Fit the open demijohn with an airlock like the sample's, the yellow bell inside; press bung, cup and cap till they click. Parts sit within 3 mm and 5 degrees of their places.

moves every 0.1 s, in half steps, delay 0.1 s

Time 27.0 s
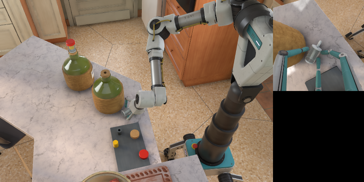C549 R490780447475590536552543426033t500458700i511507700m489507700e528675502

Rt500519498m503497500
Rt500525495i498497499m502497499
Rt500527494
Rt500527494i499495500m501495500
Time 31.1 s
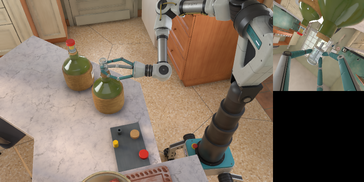C549 R459704464401500511489500401032t500468699i510514703m489514703e540668537

R504498516
R504504508
R502514500
R502520498
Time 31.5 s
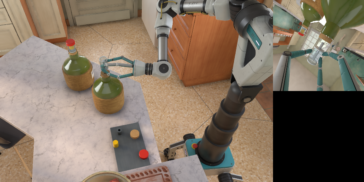C549 R459704466401500511489501401032t500468699i510514703m489514703e541667539

R502524498
R502522498
R502516498
hold
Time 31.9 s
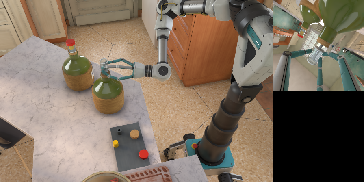C549 R459708467401500511489501401032t500468699i510514703m489514703e542669538

hold
hold
Rt500499500i492487496m506489496
Rt500514497i475477487m525478487
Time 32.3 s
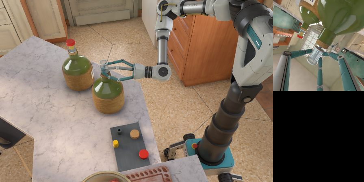C549 R459710467401500511489501401032t500468699i510514703m489514703e542670538

Rt500533490i458468474m542468474
Rt500552480i452465464m551467464
Rt500553480i456466467m548468466
Rt500549482i457465466m546466466
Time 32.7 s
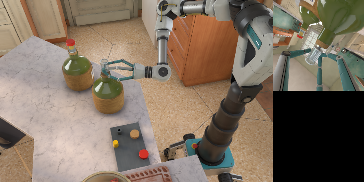C549 R459710467401500511489500401024t500465699i502510700m496510700e542670538

Rt500547483i457463466
Ri457462466m546464466
hold
Ri458461466m545464466
hold
R504502498t500548482i459460466m544463466
R504512498e498500498
R502522498i460460467m544463467
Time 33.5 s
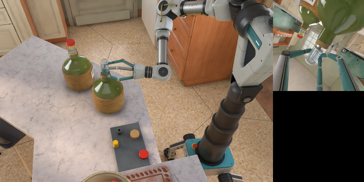C549 R459710466401500511489500401024t500465699i502510700m495509700e542670538

R502530498
R502532500i461459468m543463467
R504532500
R506532502
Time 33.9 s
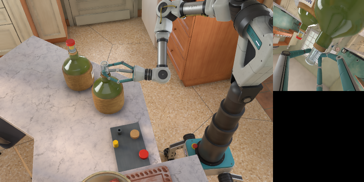C549 R459713466401499511489500401024t500465699i502509700m495509700e541671536

Rt500548483i453465462m551465462
hold
hold
hold
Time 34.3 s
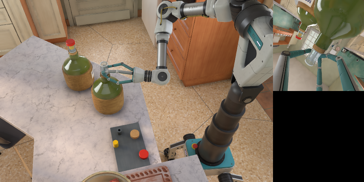C549 R459714465401498511489501401025t500465698i499510699m493509701e541673535

hold
hold
R514520510
hold
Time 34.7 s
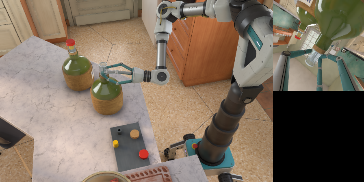C549 R458714465401498510490501401026t500467698i498512699m492511701e541672535

hold
hold
hold
hold
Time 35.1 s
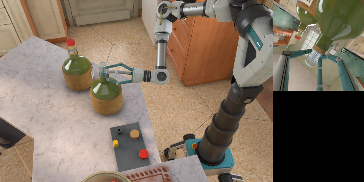C549 R458714465401498510490501401027t500468698i497513699m492512702e541672536

hold
hold
hold
hold
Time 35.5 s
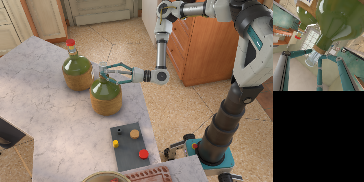C549 R458714465401498510490501401027t500468698i497513699m491512702e541672536

hold
Ri459461464m555462459
hold
hold
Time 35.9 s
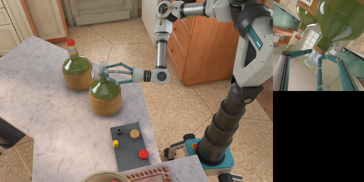C549 R458714465401498510490501401028t500468698i495513698m490512702e541672536

hold
hold
hold
hold
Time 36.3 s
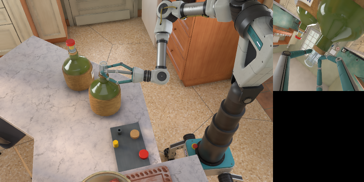C549 R458714465401498510490501401028t500468698i494512698m489511702e541672536

hold
hold
hold
hold
